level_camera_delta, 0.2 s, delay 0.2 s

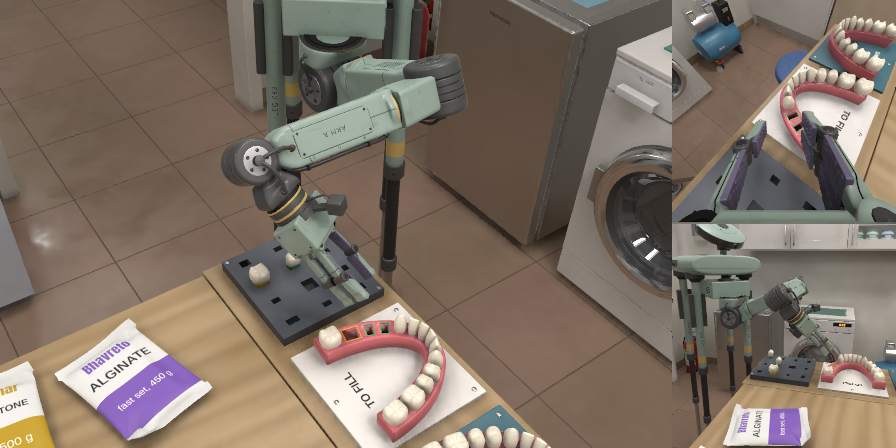R 39 845 825, 64 73 -24, -35 0 -94, 44. Base. Camera 933, 1 66 75, 100 -1 0

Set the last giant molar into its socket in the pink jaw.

R428500539499534497500 B500500500
